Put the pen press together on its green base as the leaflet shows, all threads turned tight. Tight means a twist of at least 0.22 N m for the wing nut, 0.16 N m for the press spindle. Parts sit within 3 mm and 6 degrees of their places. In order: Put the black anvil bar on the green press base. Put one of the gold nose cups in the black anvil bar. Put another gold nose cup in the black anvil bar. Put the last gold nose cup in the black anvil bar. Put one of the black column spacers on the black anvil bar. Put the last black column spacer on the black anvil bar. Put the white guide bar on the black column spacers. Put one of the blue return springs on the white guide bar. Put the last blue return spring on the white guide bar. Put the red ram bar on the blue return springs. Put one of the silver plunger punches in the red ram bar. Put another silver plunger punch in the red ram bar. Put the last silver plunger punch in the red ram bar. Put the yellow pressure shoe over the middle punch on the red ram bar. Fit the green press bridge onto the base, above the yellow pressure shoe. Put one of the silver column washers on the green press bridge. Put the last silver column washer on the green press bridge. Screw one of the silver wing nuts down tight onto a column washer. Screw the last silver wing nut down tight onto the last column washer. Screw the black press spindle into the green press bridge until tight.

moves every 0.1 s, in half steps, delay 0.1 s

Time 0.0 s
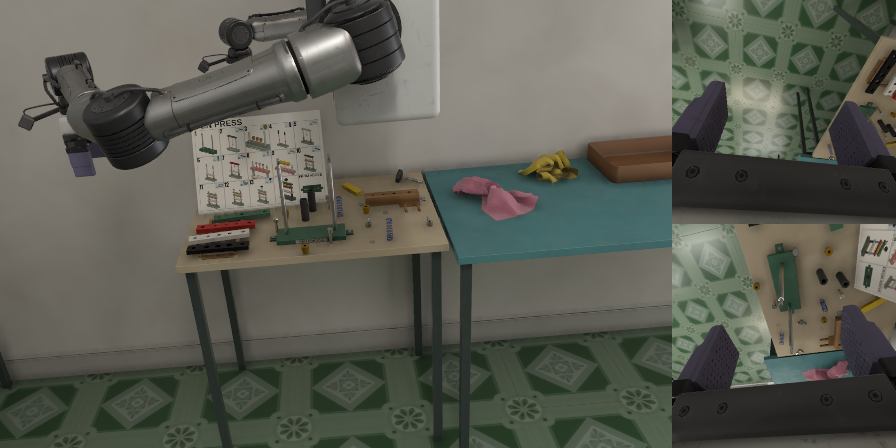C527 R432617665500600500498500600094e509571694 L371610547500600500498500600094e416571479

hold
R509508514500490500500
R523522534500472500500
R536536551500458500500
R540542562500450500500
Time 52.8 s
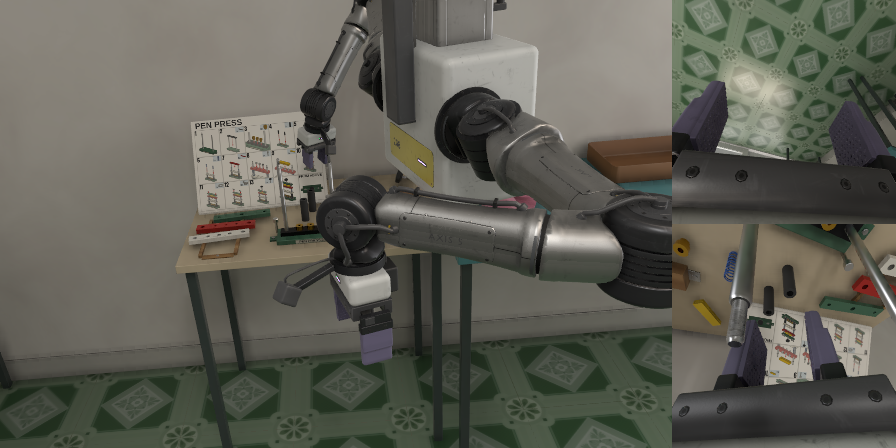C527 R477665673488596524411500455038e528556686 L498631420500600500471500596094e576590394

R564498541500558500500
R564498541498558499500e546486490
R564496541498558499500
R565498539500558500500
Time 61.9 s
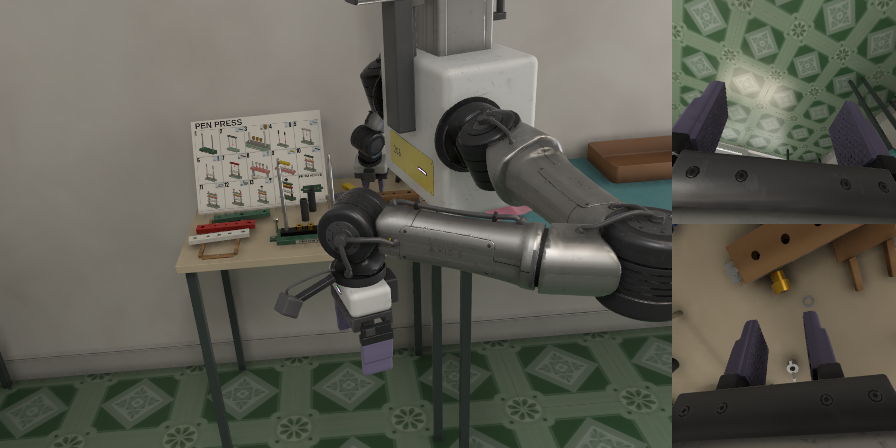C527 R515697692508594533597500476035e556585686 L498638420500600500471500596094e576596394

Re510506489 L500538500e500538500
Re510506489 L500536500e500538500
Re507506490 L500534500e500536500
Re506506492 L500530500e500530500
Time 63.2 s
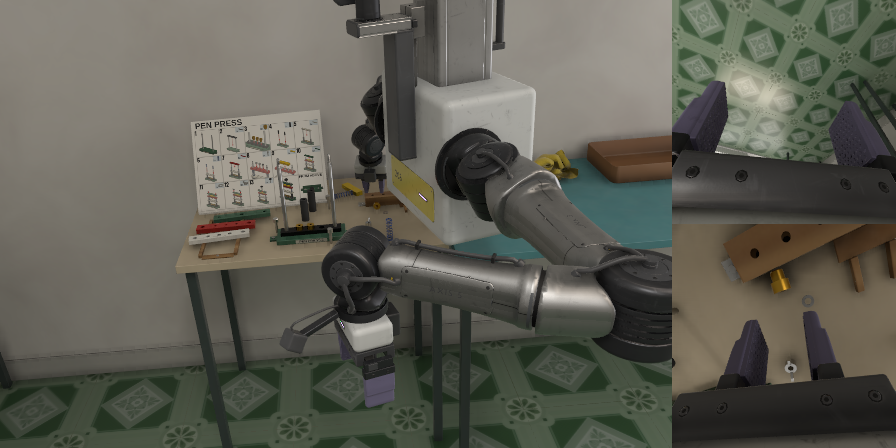C527 R516698692506596528598499480035e558586683 L498649420500600500471500596094e576608394

R503522515469478504500
R502516513475482505500
R501510507482488504500
R501506503
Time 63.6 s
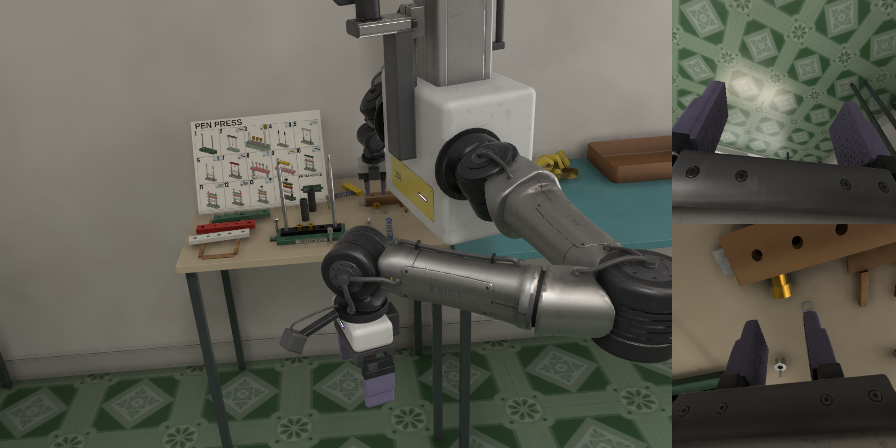C527 R516702695501600508600500495035e542579686 L498649420500600500471500596094e576608394

R501502503497498501500
hold
hold
R500526500
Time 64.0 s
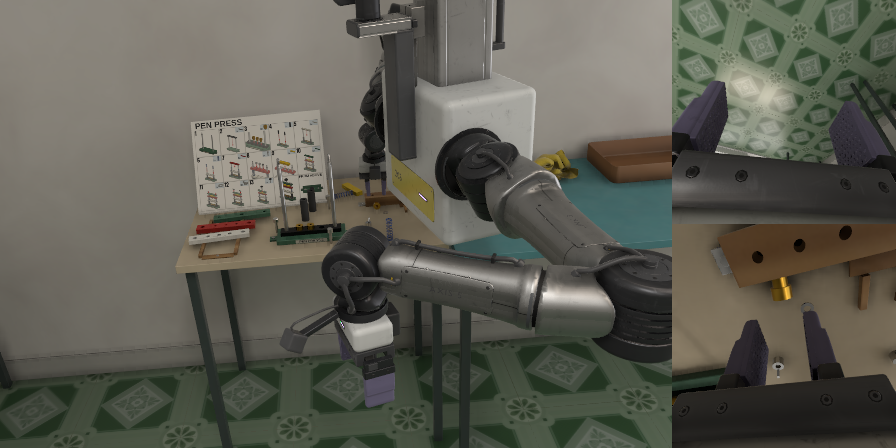C527 R516703696500600507600500496035e540579686 L498649420500600500471500596094e576608394

R501548503
R502554501
R501544503
R499536502
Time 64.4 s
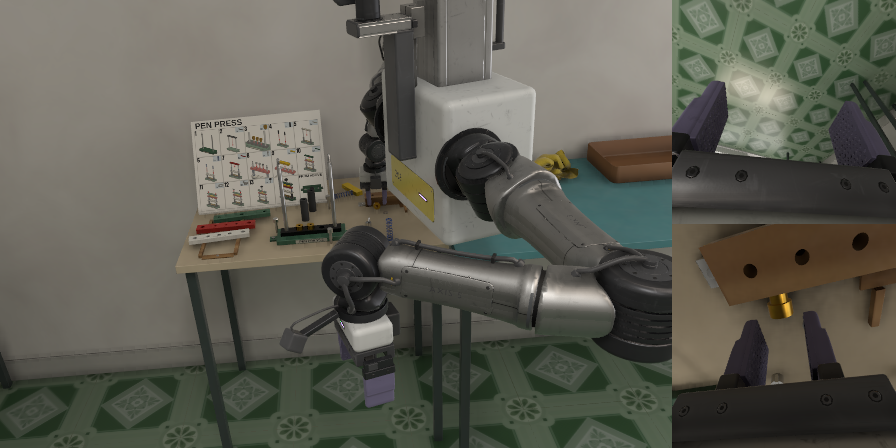C527 R517713696500600507600500496035e540588689 L498649420500600500471500596094e576608394

R499528502
hold
R500504500
hold
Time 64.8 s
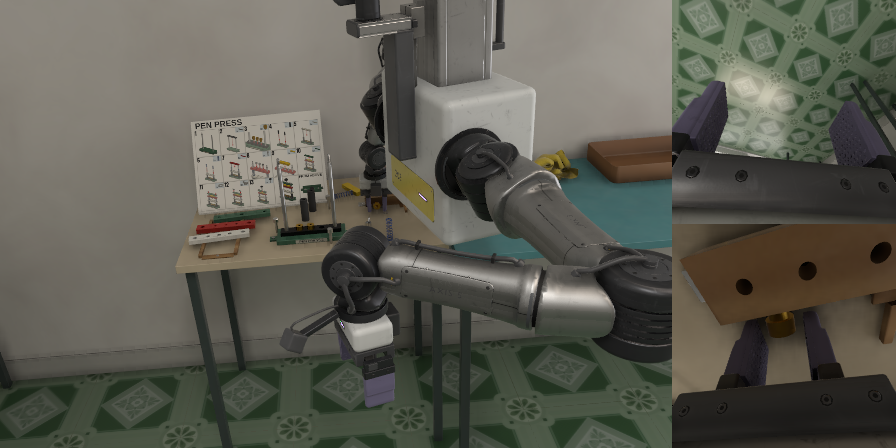C527 R516716696500600507600500496035e539592689 L498649420500600500471500596094e576608394

R500500500500500500465
R500500500
hold
hold
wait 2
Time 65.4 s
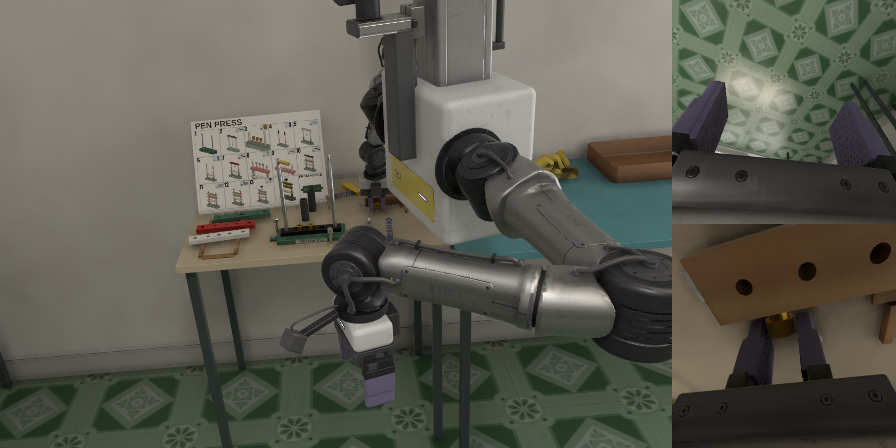C527 R516716696500600507600500496020e539592689 L498649420500600500471500596094e576608394

hold
hold
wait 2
R499468497
R497440492497496496500e498440487
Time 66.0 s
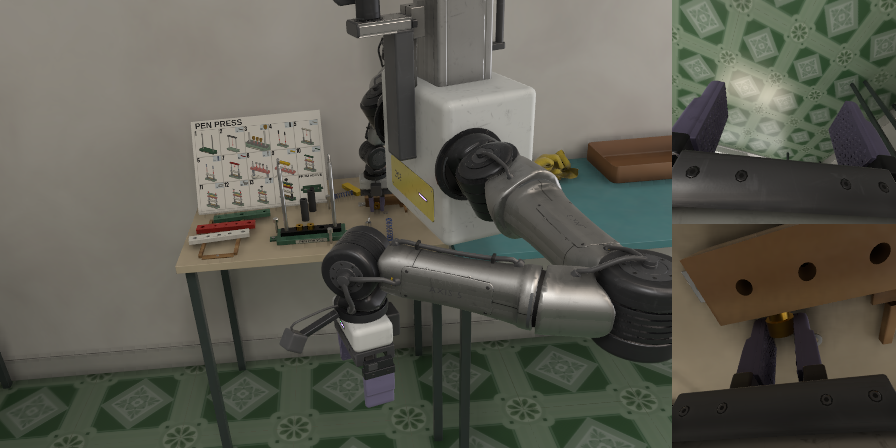C527 R516714696500600507600500496020e539590689 L498649420500600500471500596094e576608394

R498446487489482487500e452440493
R496474482480466478500e425464501
R493492478475458475500e441494505
R497496480471458473500e479512505
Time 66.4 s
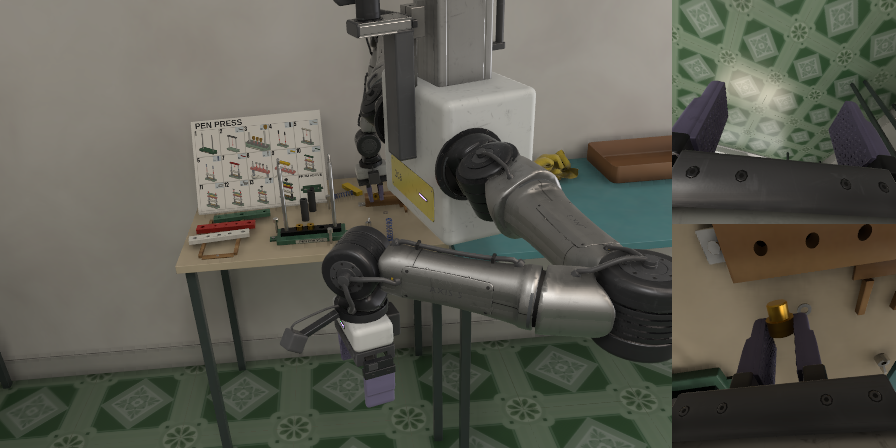C527 R515707693513599496598488518020e529582688 L498649420500600500471500596094e576608394

R502496483471456473500e490520506
R501496485471456473500e485526508
R500498487474456473500
R500498487472456472500
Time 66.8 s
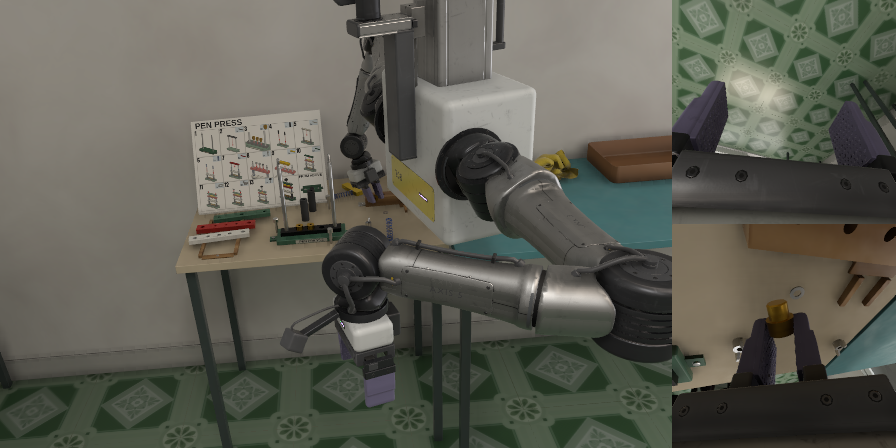C527 R516706689536592484583477551020e526586690 L498649420500600500471500596094e576608394

R501498489472456472500
R501496489473456474500
R501496489473456474500
R502498492474456473500
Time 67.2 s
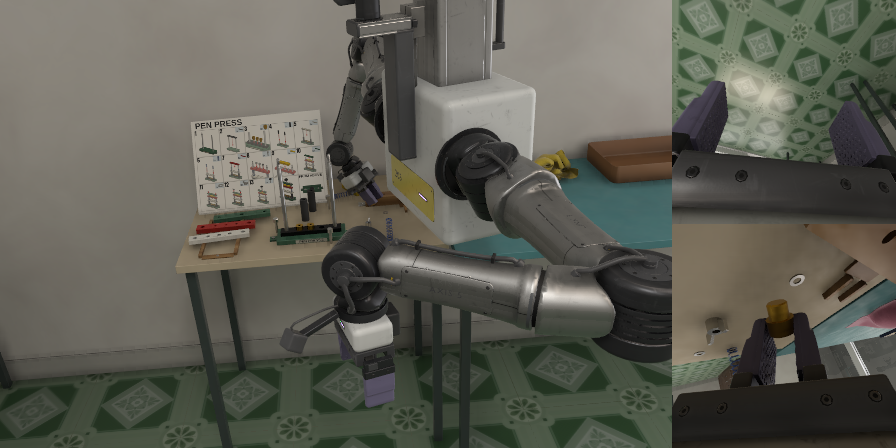C527 R516705687558579481557476579020e517592691 L498649420500600500471500596094e576608394

R499498493474456473500
R499498493474456473500
R501498494472456472500
R501498494474458473500
